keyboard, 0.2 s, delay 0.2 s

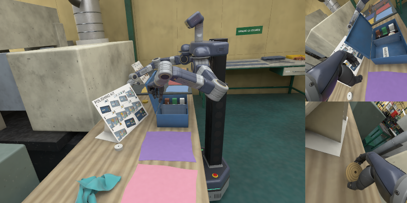R -271 539 1460, 0 100 0, -71 0 -71, 64, tips 15 4 125, 24 83 126, 6 83 125, -9 40 60, -21 39 54. L 5 334 937, -6 98 17, 36 18 -91, 36, tips 15 -21 124, 24 -72 125, 6 -72 126, -10 -40 66, -22 -39 59. Base. Camera 603, -3 35 94, 100 8 0

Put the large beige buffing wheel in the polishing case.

R> d20 r12 w26 x15 ring 0 1 -1 L> x1
